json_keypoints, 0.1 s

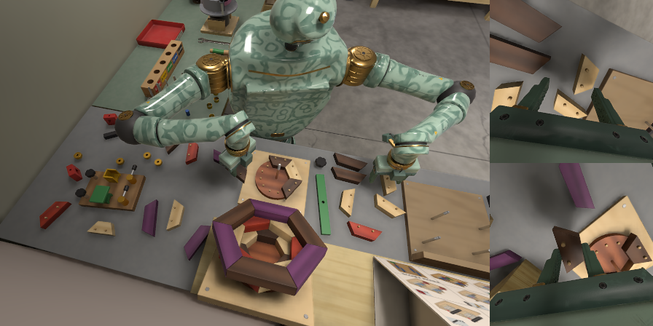R 391 -178 123, 0 -1 -100, -70 72 -1, 36. L 441 323 64, 4 17 -99, 20 97 17, 74. Base. Camera 759 -179 790, -50 3 -87, 7 100 -1
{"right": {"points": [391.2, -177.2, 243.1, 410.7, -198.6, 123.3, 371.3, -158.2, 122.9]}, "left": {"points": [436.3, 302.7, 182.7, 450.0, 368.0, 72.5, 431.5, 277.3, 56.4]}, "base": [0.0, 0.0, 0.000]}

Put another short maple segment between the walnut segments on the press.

{"right": {"points": [401.9, -138.2, 234.7, 406.2, -147.2, 114.7, 396.6, -129.7, 114.7]}, "left": {"points": [436.1, 302.7, 182.7, 449.9, 368.0, 72.5, 431.4, 277.2, 56.5]}}
